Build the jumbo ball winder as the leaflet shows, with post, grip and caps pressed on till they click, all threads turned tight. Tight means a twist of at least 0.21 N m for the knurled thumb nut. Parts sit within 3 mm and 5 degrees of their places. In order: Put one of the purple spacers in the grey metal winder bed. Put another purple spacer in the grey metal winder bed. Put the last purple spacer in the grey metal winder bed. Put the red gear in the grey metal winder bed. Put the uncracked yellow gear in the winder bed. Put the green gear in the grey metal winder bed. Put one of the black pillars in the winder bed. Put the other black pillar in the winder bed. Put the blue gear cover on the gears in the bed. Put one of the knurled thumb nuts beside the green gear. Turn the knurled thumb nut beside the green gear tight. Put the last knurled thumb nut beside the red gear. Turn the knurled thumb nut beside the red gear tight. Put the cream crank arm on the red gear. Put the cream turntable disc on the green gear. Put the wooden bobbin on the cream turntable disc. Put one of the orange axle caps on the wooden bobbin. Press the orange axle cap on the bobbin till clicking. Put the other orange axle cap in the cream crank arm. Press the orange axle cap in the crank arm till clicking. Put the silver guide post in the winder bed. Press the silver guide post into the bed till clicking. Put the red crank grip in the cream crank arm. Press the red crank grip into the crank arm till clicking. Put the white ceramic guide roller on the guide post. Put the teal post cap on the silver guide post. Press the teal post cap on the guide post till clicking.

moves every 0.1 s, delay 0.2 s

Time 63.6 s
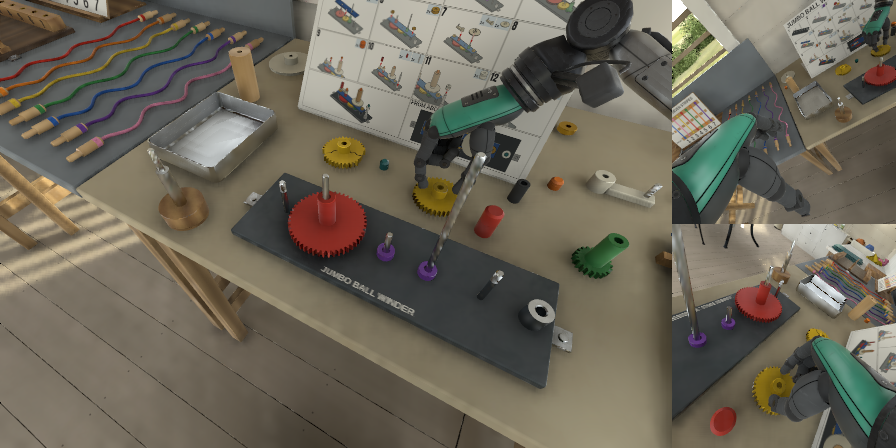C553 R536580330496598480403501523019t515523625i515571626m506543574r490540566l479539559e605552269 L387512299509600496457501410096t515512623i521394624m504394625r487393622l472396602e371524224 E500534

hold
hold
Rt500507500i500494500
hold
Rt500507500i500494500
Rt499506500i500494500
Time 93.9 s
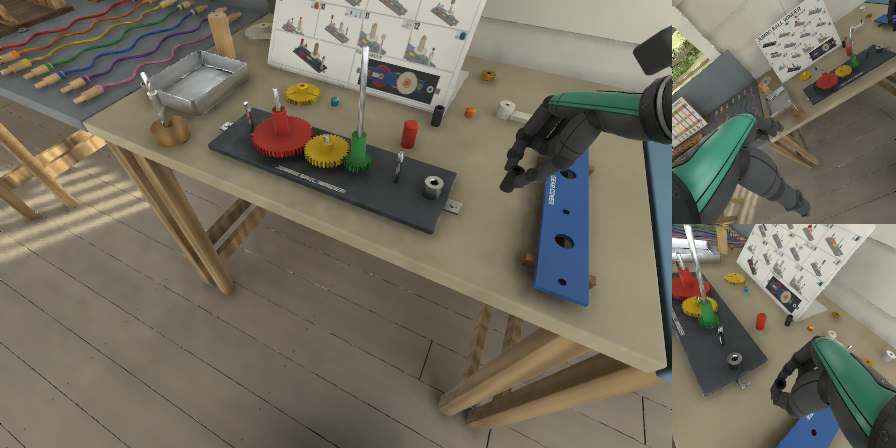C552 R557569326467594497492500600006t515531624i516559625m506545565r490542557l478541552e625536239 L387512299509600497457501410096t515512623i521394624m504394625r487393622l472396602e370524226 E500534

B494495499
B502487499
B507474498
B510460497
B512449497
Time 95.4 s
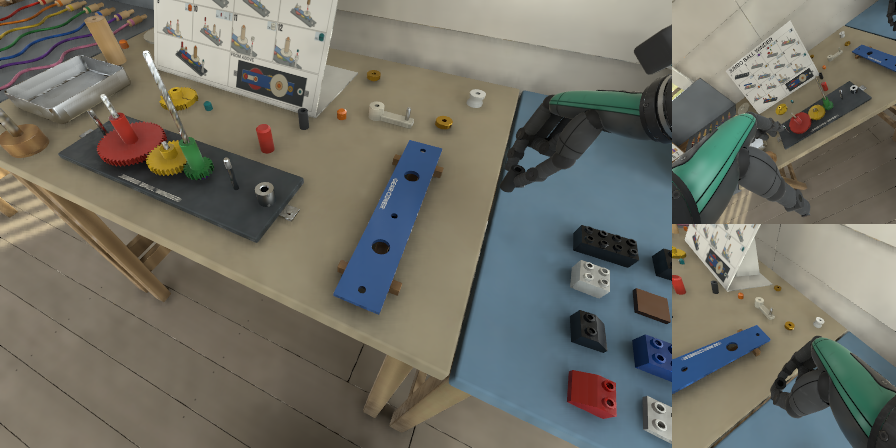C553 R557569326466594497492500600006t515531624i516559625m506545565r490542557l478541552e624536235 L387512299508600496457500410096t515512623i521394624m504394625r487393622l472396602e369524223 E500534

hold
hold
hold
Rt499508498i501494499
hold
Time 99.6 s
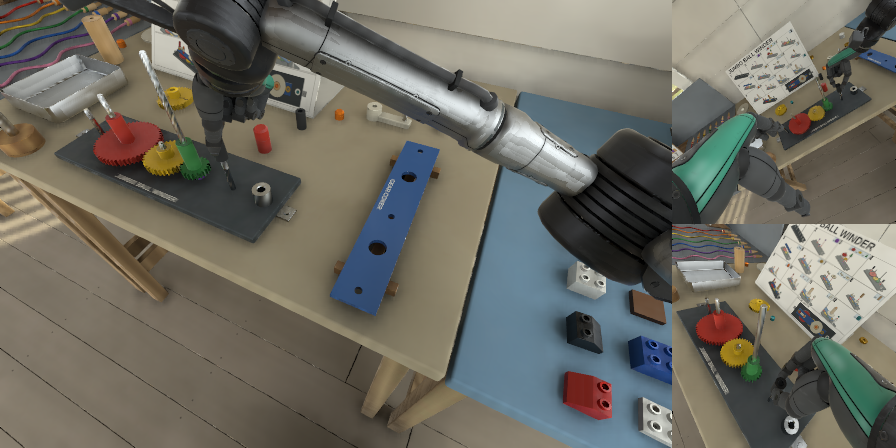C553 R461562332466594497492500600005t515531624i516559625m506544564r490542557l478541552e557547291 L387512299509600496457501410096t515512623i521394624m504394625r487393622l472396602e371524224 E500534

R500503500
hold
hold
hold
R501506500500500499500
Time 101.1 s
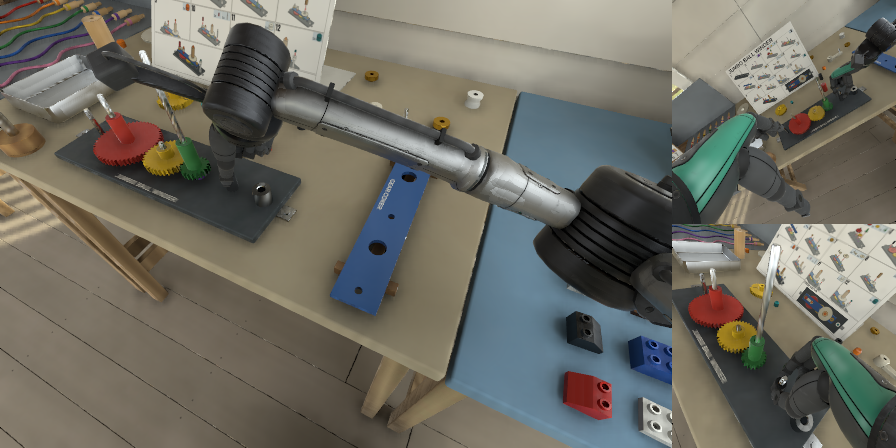C553 R460576332467594497493501600005t515531624i516559625m506544564r490542557l478541552e559554289 L387512299509600496457501410096t515512623i521394624m504394625r487393622l472396602e371524224 E500534

hold
hold
Lm500501500
Li498500500m500515500r500508501l500501501
Li496500500m500547485r500538496l502520507
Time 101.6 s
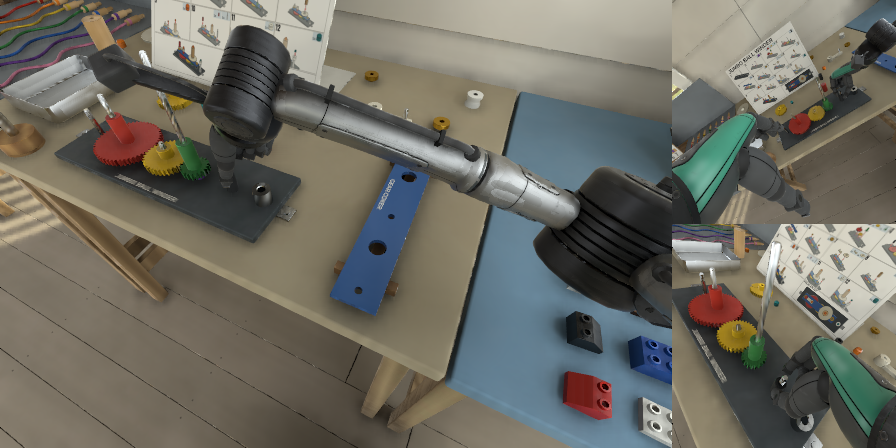C553 R460576332467594497493501600005t516531624i516559625m506544564r490542557l478541552e559554289 L387512299509600496457501410096t515512623i521394624m504394625r487393622l472396602e371524224 E500534

Li495500500m501555465r502563471l505552499
Lm502542453r502554450l507563471
Li498500500m502518464r502527451l505542452
Lr501505473
Ll500500484
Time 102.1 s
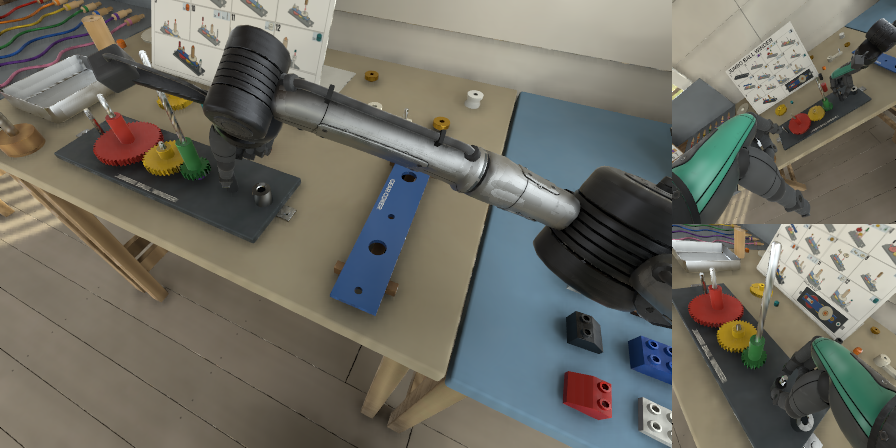C553 R460576332467594497493501600005t516531624i516559625m506544564r490542557l478541552e559554289 L387512299509600496457501410072t515512623i516396624m505454585r489459584l478458590e371524224 E500534

R500500500 Lr501500498l501500498
Rt500504499i500497499 L503498502t500495501i500505501r500500498l501499497
Rt500501500i500500501 L509496507500499500500t500489501i500511501
Rt500499500i500501500 L518498514500498500500t500488501i500511501
Rt500498500i500501500 L528504522500497501500t500487500i500512500
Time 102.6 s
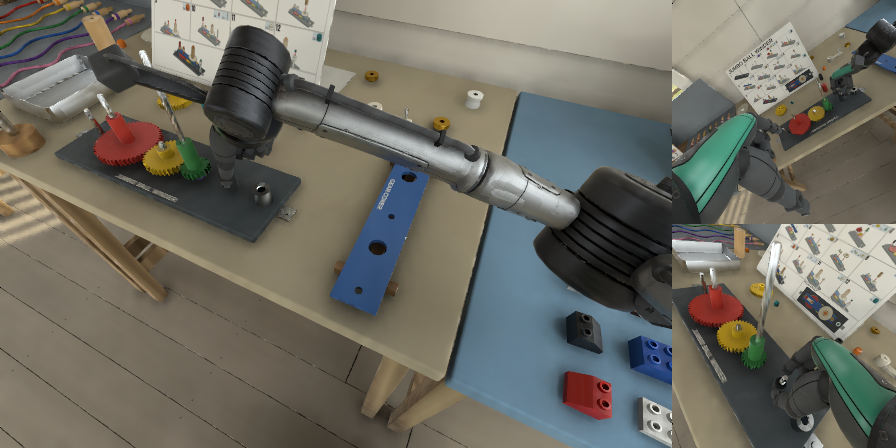C553 R460576332467594497493501600006t516531624i516560625m506544564r490542557l478541552e559554289 L387512300509600496457501410067t515509624i516398625m506457575r490460567l479461561e371524224 E500534

Rt500497500i500502499 L536510527500495501500t500488500i500513500
Rt500497500i499503500 L540513531501494501500t500487500i500513500
Rt500495500i499507500m500499503r500499502l500500502 L541515532501494501500t500486500i500513500
Rt500497500m500498504r500497503l501497503 L542515532501495501500t500488500i500512500
R504496499i500505500m500497505r500499506l501498504 L542515532501494501500t500490500i500510500
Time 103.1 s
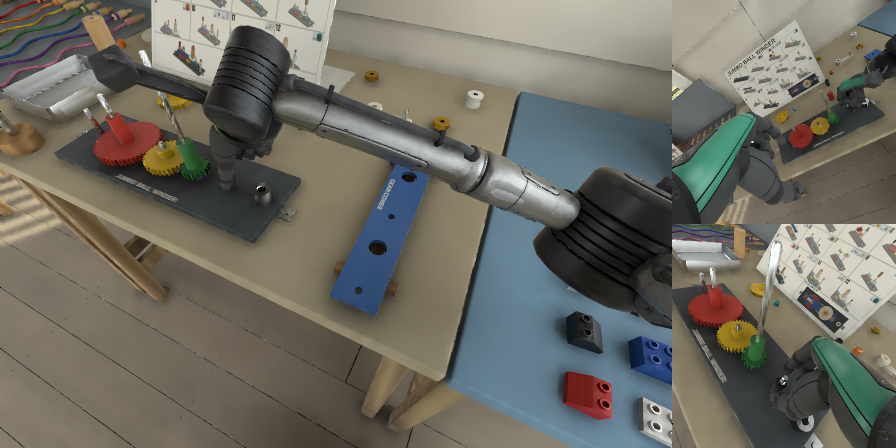C553 R460576332467594497493501600011t515528624i515563625m506544564r490542557l478541552e559554289 L403515313508600497464500407037t515489624i516419625m506457575r490460566l479461560e372523232 E500534

R510489497500499500500m500500506l500500502e509493501 L542515532501494501500t500493500i500504500
R520482495501499499500l500500502 L542516532501494501500t500498500i500503500
R533478493501498498500m500501504r500500502l500500502 L543515532501494501500t500501500i499500500e513495530
R543478490500497498500r500500502 L542515532501494501500t500496499i500506499m500500499r500499499
R549477489499496498500m500501501l500500502 L542514533501494501500t500498500i500501500r500499500
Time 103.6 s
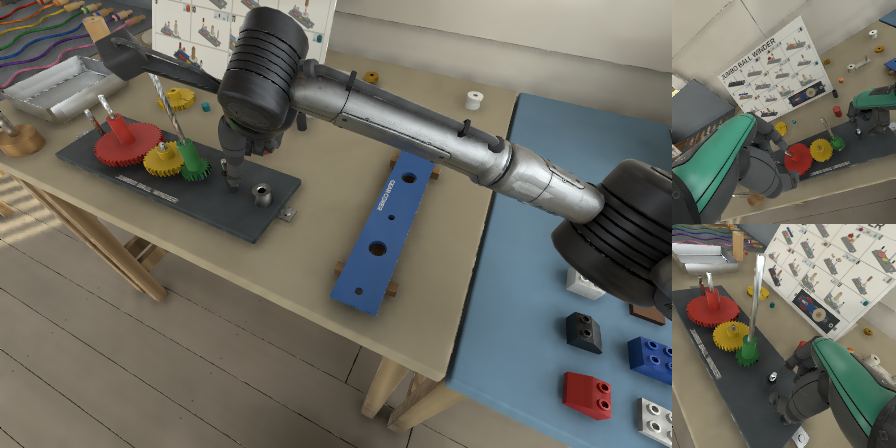C553 R466571331468595498492500600016t515525624i515569626m506543572r490541564l478540556e562552289 L423523329506600498474500403020t515477624i516429625m506457575r490460566l479461560e377523246 E500534

R551477488500496498500m500501501r500500501 L542515533501494500500t500495499i500505499
R552478488500496497500e544490486 L542516532501494501500t500501501i500498501r500500501
R552478488500496497500l501500501e543489484 L541516532501494501500t500501500
R552477489499496497500e542488481 L542515532501494501500m500500501
R552478488499496497500 L542516532501494501500
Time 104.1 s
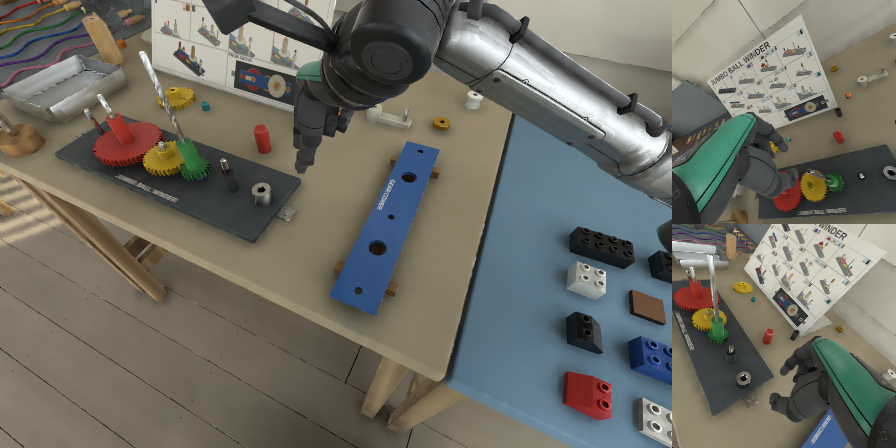C553 R491561326472596497485499599016t515525624i515569626m507544574r490541566l478539559e583550285 L444531346504600499484500401016t515475624i515432625m506457574r490460566l479461559e387521264 E500534

R552477488500496498500 L542515533501494501500
R552477488500496498500 L541517532501494501500
R552477488500496497500 L541517532501494501500
R552477488500496497500 L538522530501494501500
R552477488500496498500 L534530527501494501500
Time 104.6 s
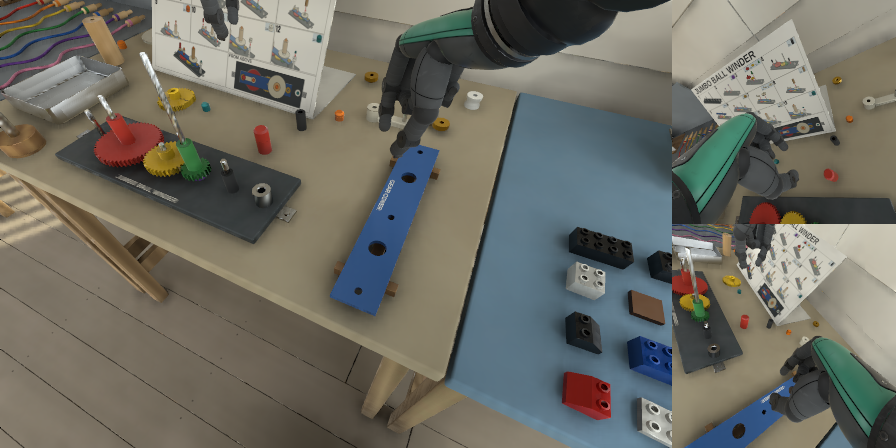C553 R517550320476597496479499598016t515525624i515569626m507544574r490541566l479539559e603545274 L465539363503600500494500400018t515476624i516430626m506457575r490460566l479461559e404520280 E500534

R552477488500496498500 L527539522501494501500e529509513
R552477488500496498500 L519546515501494501500e519513508
R552477488500496497500 L510547509501495501500e510516505
R552477488500496497500 L503544504500495501500
R552477488500496498500 L500536501
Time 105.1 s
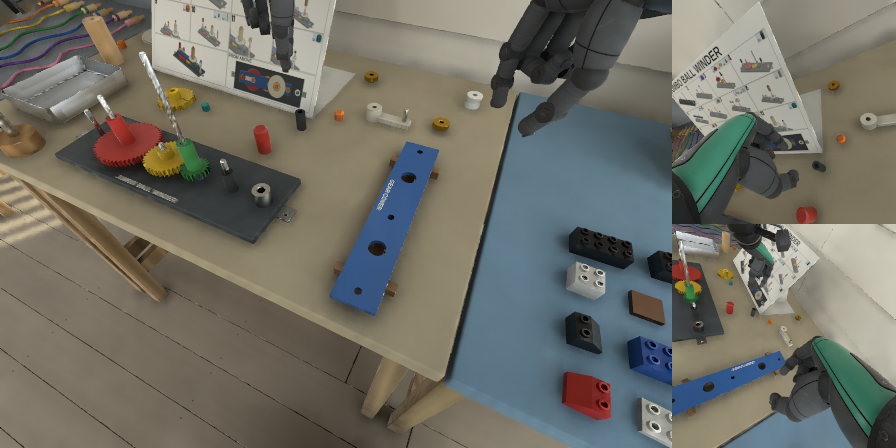C553 R543539314480598495473499596016t515525624i515569626m507544574r490541566l479539559e618538256 L479557374501600500504500400018t515476624i516430626m506457575r490460566l479461559e421524288 E500534

R552477488500496498500 L499527500500498500500
R552477488500496498500 L499518499
R552477488500496497500 L499508500501499500500
R552478488501496497500
R551478488501496498500
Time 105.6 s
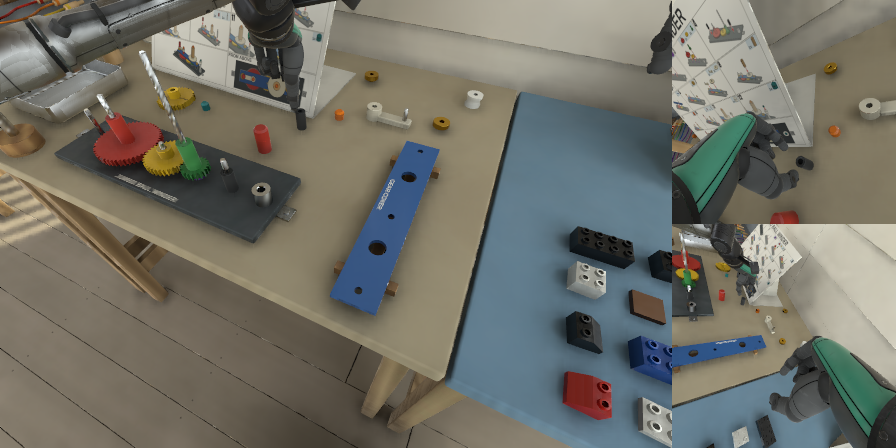C553 R569527308485599494466500594016t515525624i515569626m507544574r490541566l479539559e627530236 L479572375500600500508500400018t515476624i516430626m506457575r490460566l479461559e422531289 E500534

R551478487501497498500 L500499499
R551477487501497498500
R551479488501497497500
R549481489500496497500
R543486490500497498500
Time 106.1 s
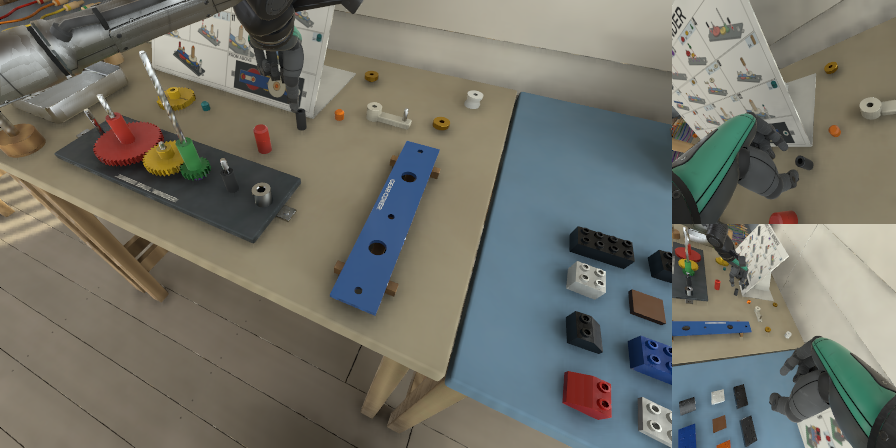C553 R595516303488599495460500592016t515525624i515569626m507544574r490541566l479539559e628522222 L479572375500600501508501400018t515476624i516430626m506457575r490460566l479461559e422531289 E500534

R534494492500498499500
R522500494500499498500
R510501497
hold
hold
